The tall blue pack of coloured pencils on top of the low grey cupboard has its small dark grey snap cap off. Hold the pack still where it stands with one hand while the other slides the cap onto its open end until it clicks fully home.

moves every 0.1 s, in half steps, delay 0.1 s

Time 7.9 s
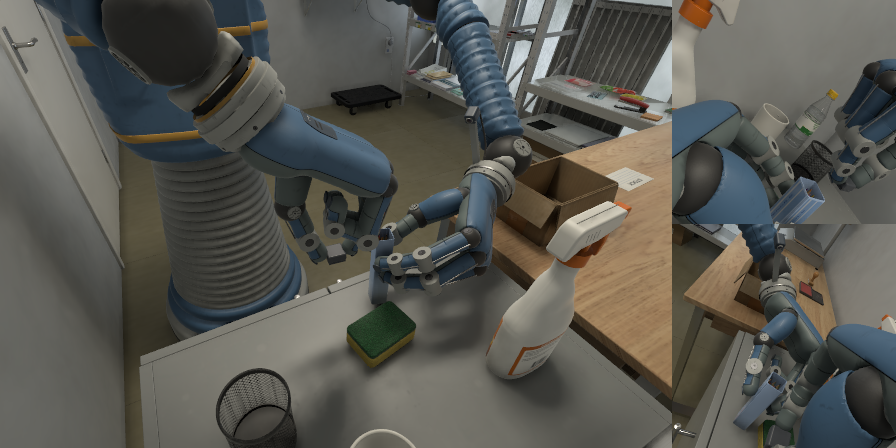C538 R503578346501600500598500519008t527551697i530598698m511572602r481569590e384467384 L520597355408537485484500599027t527453698i542400699m511399699r482436606e552518485

R577476554500510500500 Lt500499500i500499500
R561504545 Lt500495499i500500499m500501500r500500499
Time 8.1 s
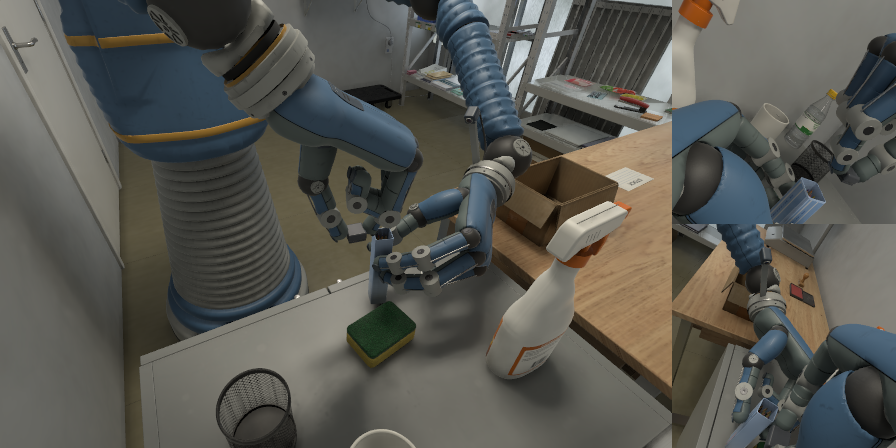C538 R510574350500600500599500515008t527551697i530598698m511572602r481569590e390465388 L520597355408537485484500599027t527453698i542402700m511399699r482436606e552518485

R539524530 Lt500492498i500502498m500503499r500500496
R518528516t503520494i502482495 Lt500492498i499504499r500500495
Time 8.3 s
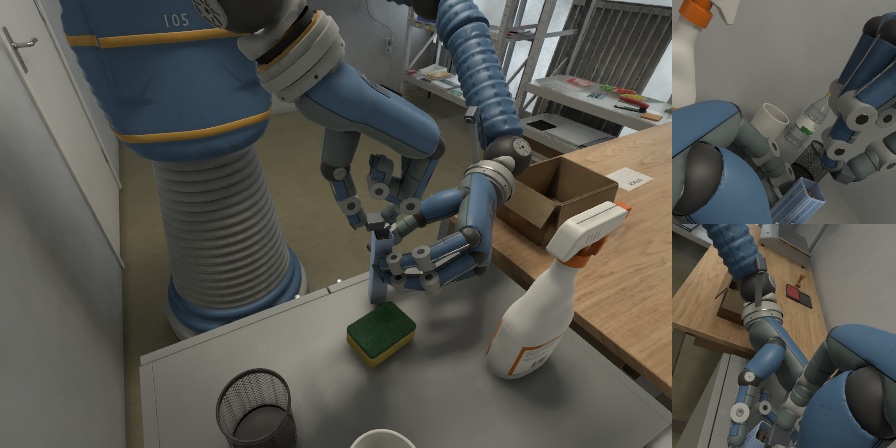C538 R515574354499600500599501514008t527551697i530598698m511572602r481569590e394467390 L520597355408537485484500599026t527451698i542400700m511399699r482436606e552518485

Li499504499m500503499r500500495
Lr500500495
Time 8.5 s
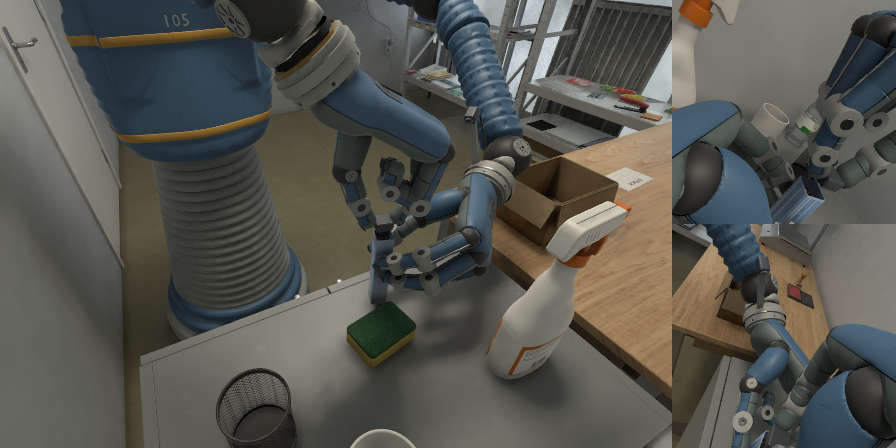C538 R517576355499600500599501514008t527551697i529598698m511572602r481569590e395468390 L520598355409537485484500599024t527450697i542401699m511400699r482435603e552517485

Li500504499r500499495
R497496503499502499500 Lr500499496
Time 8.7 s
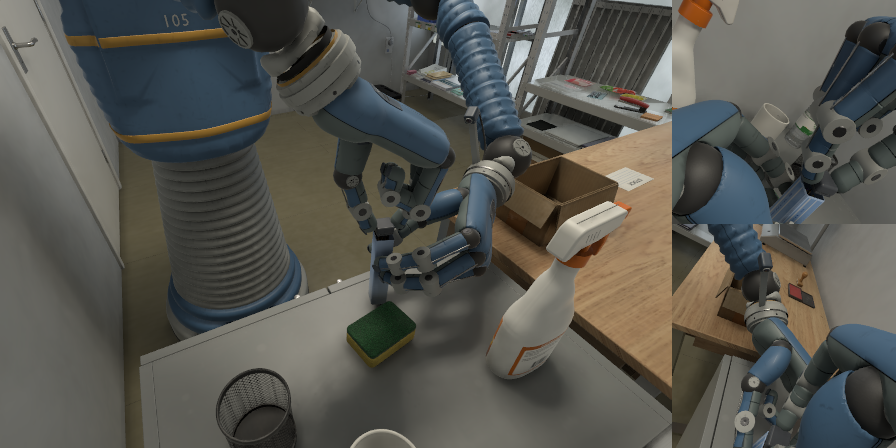C538 R517578355500600500599500514008t527551697i529598699m511572601r481569590e395469390 L520597355409537485484500599024t527450697i541401700m511400699r482435599e552517485

Lt501493499m500503499r500499496
Li499504499r500499496
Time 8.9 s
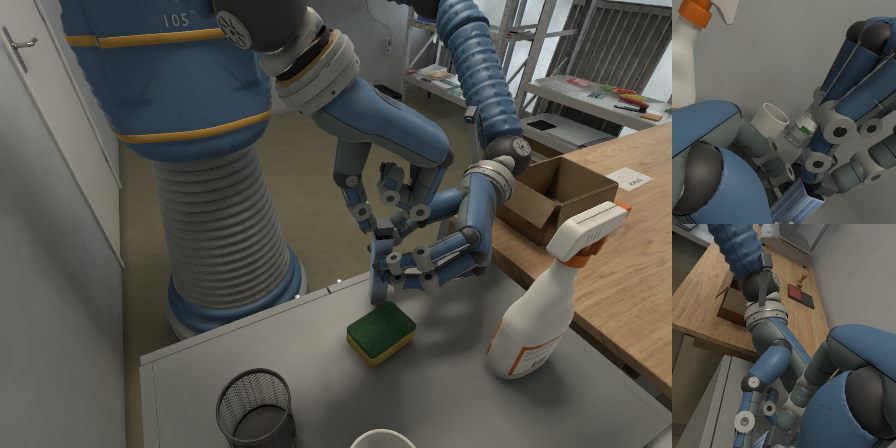C538 R517578355500600500599500513008t527551697i529598699m511572601r481569590e395469390 L520597355409537485484500599024t526450697i542401700m511400699r482434596e552517485

hold
Lr500498497
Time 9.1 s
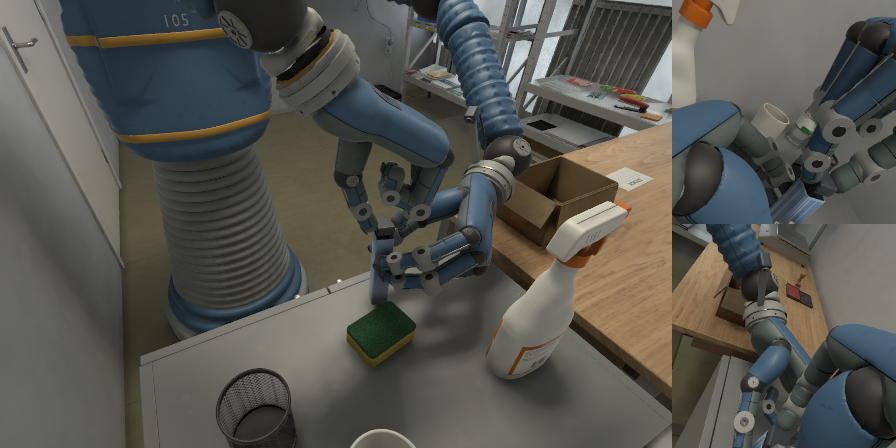C538 R518578355500600500599500513008t527551697i529598699m511572601r481569590e395468390 L520597355409537485484500599024t527450698i542401700m511400699r482434593e552517485

hold
R494496503 L494494503
R491494503 L491492503r500499499
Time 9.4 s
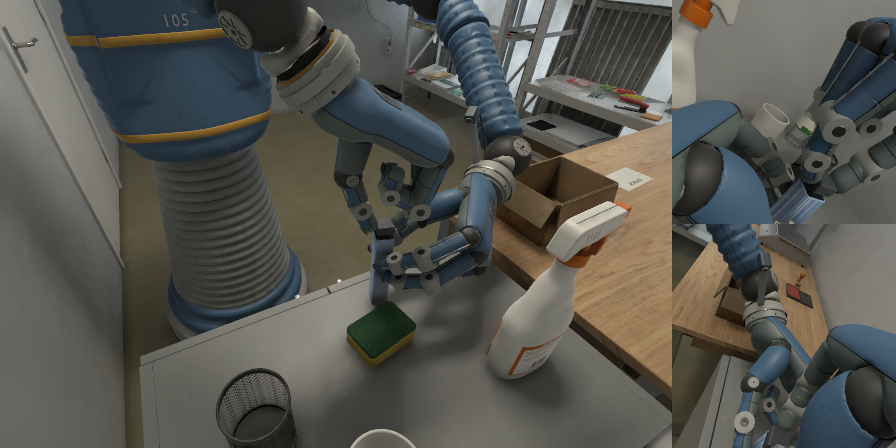C538 R517578355500600499599500513008t527551697i529598699m511572601r481569590e395468390 L520597355409537485484500599024t527450698i541401700m511400699r481432591e552517485

R490492504
hold
